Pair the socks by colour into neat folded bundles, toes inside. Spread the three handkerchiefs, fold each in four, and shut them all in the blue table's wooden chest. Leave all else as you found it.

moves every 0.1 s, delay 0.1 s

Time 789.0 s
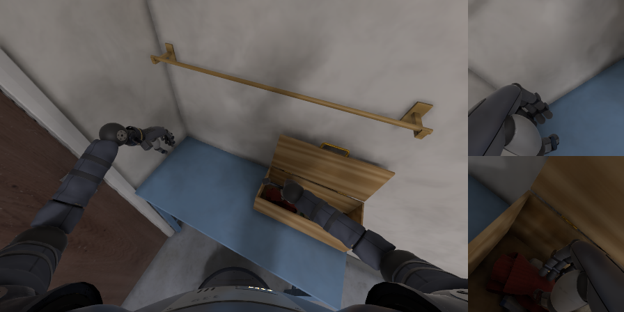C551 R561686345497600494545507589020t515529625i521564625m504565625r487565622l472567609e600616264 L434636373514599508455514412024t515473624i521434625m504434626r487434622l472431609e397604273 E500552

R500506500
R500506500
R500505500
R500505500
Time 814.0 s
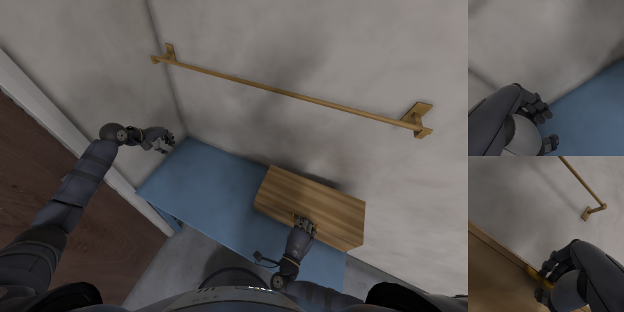C551 R566671309545552572524415547024t515527624i521566625m501566625r487568622l473570609e598621236 L434636373514599508455514412024t515473624i521434625m504434626r487434622l472431609e396604273 E500552

Rm502503500r501502500
Rm502501500
Rr500501500
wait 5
R500499499
R499498498
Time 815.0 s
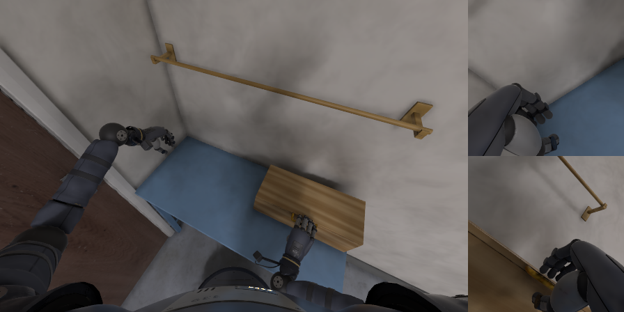C551 R566671309545552573524415546030t515524624i521569625m504569625r488570622l473572609e598621236 L434636373514599508455514412024t515473624i521434625m504434626r487434622l472431609e397604273 E500552

R498498496
R498497496
R498497496
R498497496
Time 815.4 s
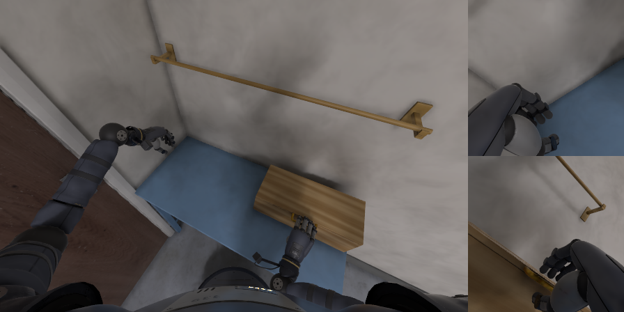C551 R565670308545552573524415546030t515524624i521569625m504569625r488570622l473572609e598620235 L434636373514599508455514412024t515473624i521434625m504434626r487434622l472431609e397604273 E500552

R497497496
R497497496e498500493
R497497495e498500491
R498497495e499500493
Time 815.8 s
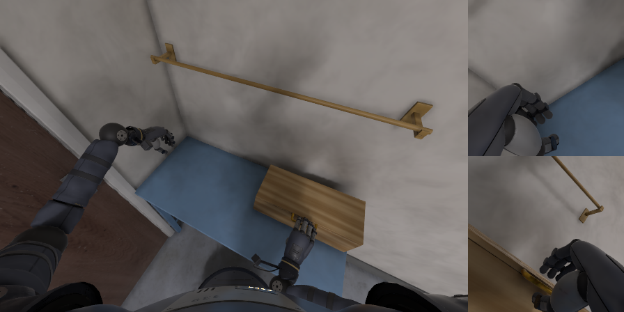C551 R564669306545552572524415547030t515524624i521569625m504569625r488570622l473572609e598620232 L434636373514599508455514412024t515473624i521434625m504434626r487434622l472431609e397604273 E500552

R498497496e499500495
R498497496e499500495
R498498497e499500496
hold
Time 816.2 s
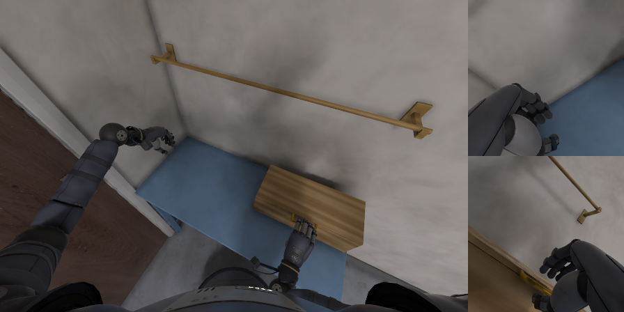C551 R563667304545552572524415547030t515524624i521569625m504569625r488570622l473572609e598620230 L434636373514599508455514412024t515473624i521434625m504434626r487434622l472431609e396604273 E500552

hold
hold
R499497500498500501500t500492500i500509500m500509500r500509500l500508500 Lt500509500i500492500m500492500r500491500l500491500
R498493500495499501500t500483500i500517500m500516500r500513500l500517500 Lt500517500i500483500m500485500r500483500l500483500
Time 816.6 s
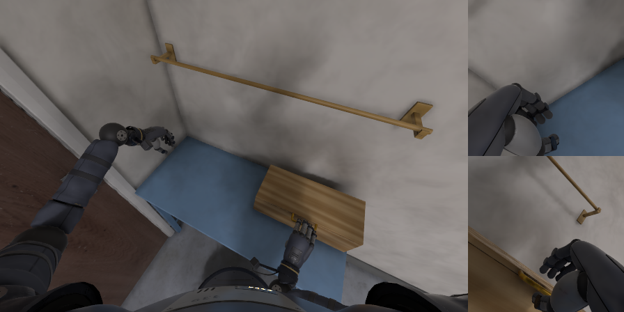C551 R563667304545553572525416547033t515523624i521571625m504571625r488572622l473574610e598620230 L434636373514599508455514412027t515474624i521432625m504432626r487432622l472429610e397604273 E500552

R499489499493498502500t500477500i500523500m500518501r500521500l500521498 Lt500524500i500477500m500479500r500476500l499478498
R499485499492497504500m500517500r500516500 Lt500520500i500480500m500482500r500481500l500482497
R498482500492495505500r500511499l500507497 Lm500487500r500488499
R498481502493495506500
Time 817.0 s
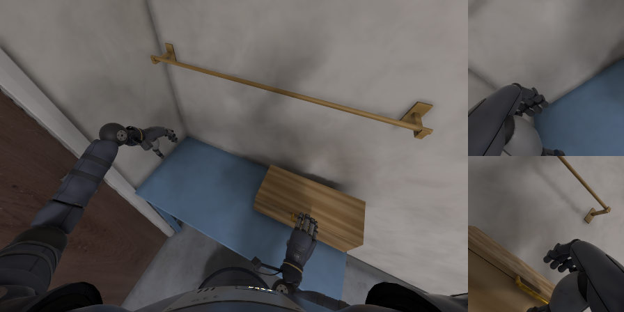C551 R562661304538564567526423558077t515501624i521593625m504593625r487593622l473593608e605616229 L434636374514599508455514412076t515499624i521407626m504409626r487407622l472405607e397604273 E500552

R497481505494494505500r500502500
R496479508494493504500
R494477512495493504500
R493477515496493504500
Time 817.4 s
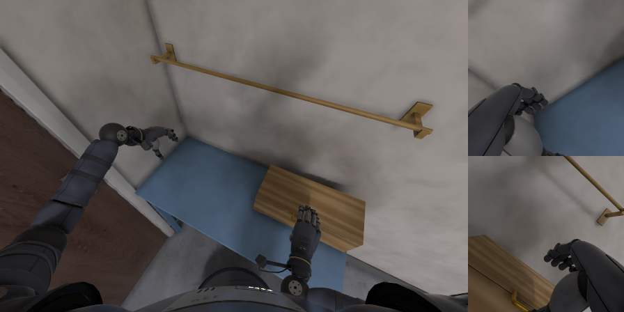C551 R559652307527572564525431568079t515500624i521594625m504594625r487595622l473593608e612611230 L434636374514599508455514412079t515501624i521406625m504406626r487405621l472404607e396604273 E500552

R492478517496493504500
R491479518496493503500e510493515
R492481517496493502500
R491482517496493502500
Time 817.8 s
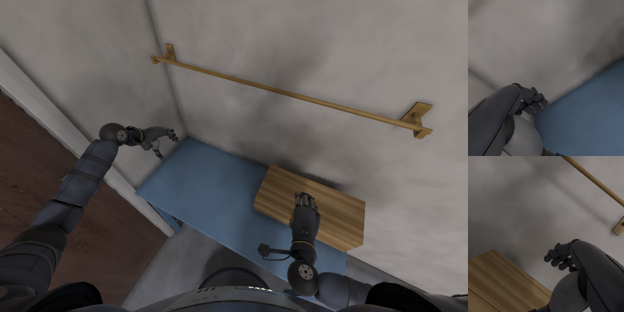C551 R555643314516578561521437575079t515500624i521594625m504594625r487595622l473593608e616608236 L434636373514599509455514412079t515501624i521406625m504406626r487405621l472404607e397604273 E500552

R491483518496494501500
R490483519496494501500
R489484519497494501500
R489486519497494500500
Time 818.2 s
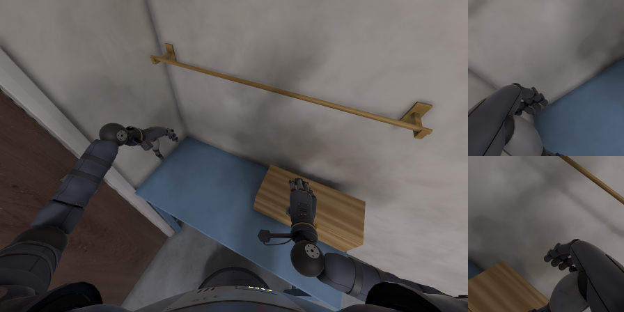C551 R550636323510581557514442580079t515500624i521594625m504594625r487595622l473593608e617607243 L434636373514599508455514412079t515501624i521406625m504406626r487405621l472404607e397604273 E500552

R491489516498495500500
R493492511499496500500
R497496506
hold
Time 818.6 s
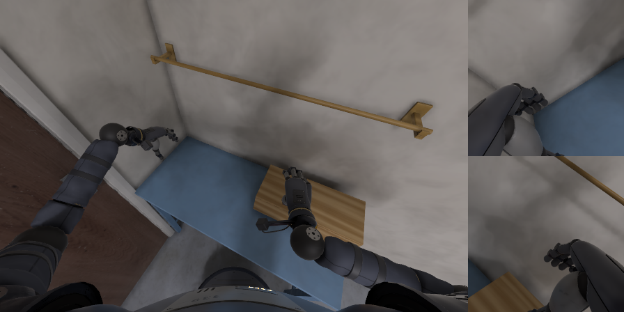C551 R547632328507583556509444582079t515500624i521594625m504594625r487595622l473593608e616608247 L434636373514599508455514412079t515501624i521406625m504406626r487405621l472404607e397604273 E500552

hold
hold
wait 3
R501500499
hold
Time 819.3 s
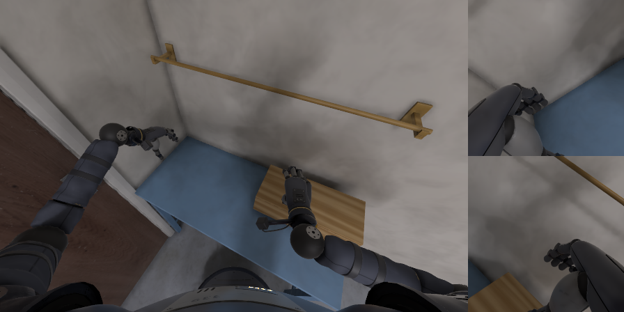C551 R547632328507583556509444582079t515500624i521594625m504594625r487595622l473593608e616607247 L434636373514599508455514412079t515501624i521406625m504406626r487405621l472404607e397604273 E500552

R500500500
hold
hold
hold
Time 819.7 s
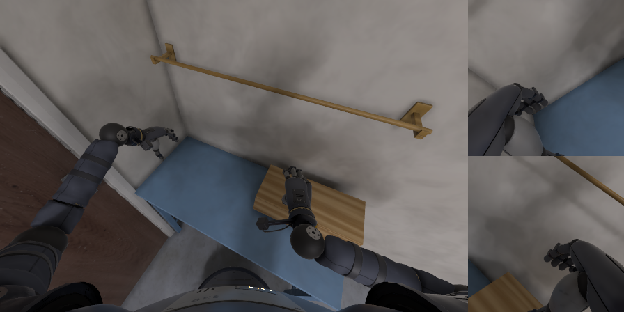C551 R547633328507583556509444582079t515500624i521594625m504594625r487595622l473593608e616608247 L434636373514599508455514412079t515501624i521406625m504406626r487405621l472404607e397604273 E500552

hold
hold
hold
hold
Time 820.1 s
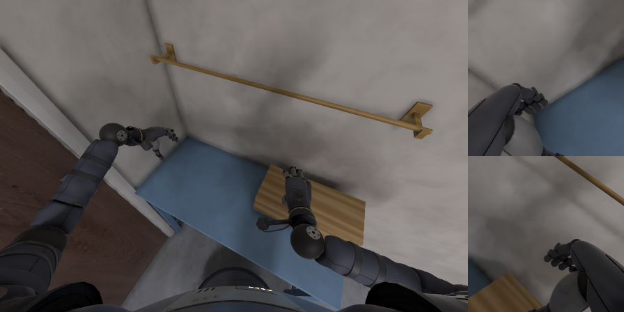C551 R547632328507583556509444582079t515500624i521594625m504594625r487595622l473593608e616608247 L434636373514599508455514412079t515501624i521406625m504406626r487405621l472404607e397604273 E500552

done
